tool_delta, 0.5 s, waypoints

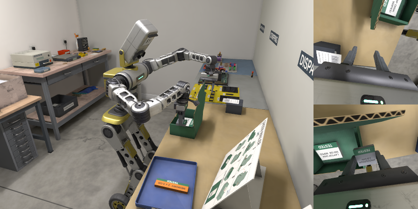R 132 601 1073, -1 100 0, -31 0 -95, 55. L 346 535 1387, -6 99 -9, -93 -2 38, 50. Base. Camera 1538, -1 42 91, 100 2 0

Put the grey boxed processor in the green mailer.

R506425580500500508497 L501500501501501498500 B500500500
